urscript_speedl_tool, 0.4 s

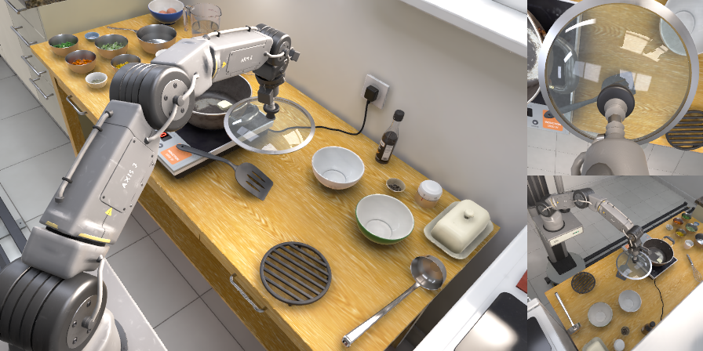R 72 653 887, 12 97 21, 92 -2 -40, 0. Base. Camera 896, 6 71 70, 100 -8 0

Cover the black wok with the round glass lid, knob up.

speedl(in_tool([0.000, 0.000, 0.000, 0.00, 0.00, 0.00]), a=5)
rq_move(255)
set_base([-0.007, 0.261, 0.003])
